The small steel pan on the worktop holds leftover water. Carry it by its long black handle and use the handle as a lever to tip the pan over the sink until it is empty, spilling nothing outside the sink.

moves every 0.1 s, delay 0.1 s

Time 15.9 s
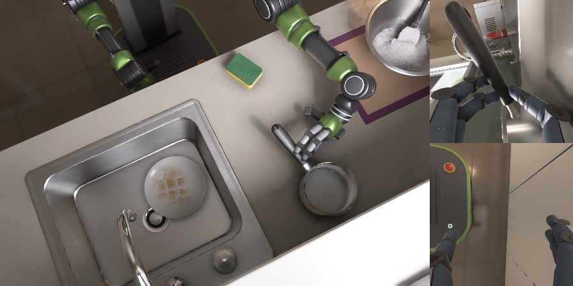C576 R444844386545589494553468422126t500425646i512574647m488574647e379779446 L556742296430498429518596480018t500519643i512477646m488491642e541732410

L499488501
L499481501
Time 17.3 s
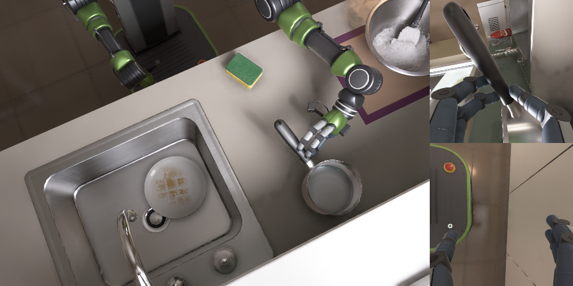C576 R444844386545589494553468422126t500425646i512574647m488574647e379779446 L556732296430498429518596479018t500519643i512476646m488491642e541730409

L499499502
hold
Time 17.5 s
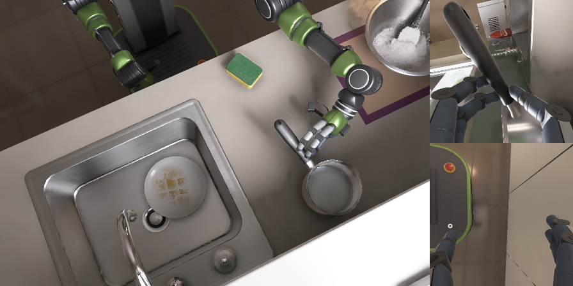C576 R444844386545589494553468422126t500425646i512574647m488574647e379779446 L556733296430498429518596479018t500519643i512476646m488491642e541730409

hold
hold
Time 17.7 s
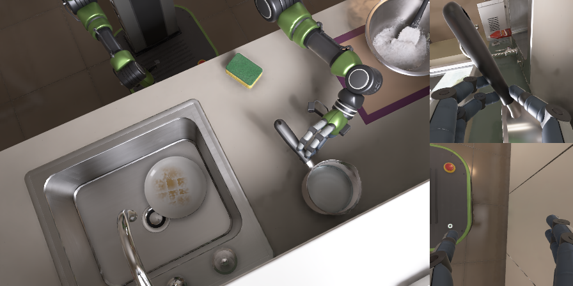C576 R444844386545589494553468422126t500425646i512574647m488574647e379779446 L556733296430498429518596479018t500519643i512476646m488491642e541730409

L494495499
L488493496
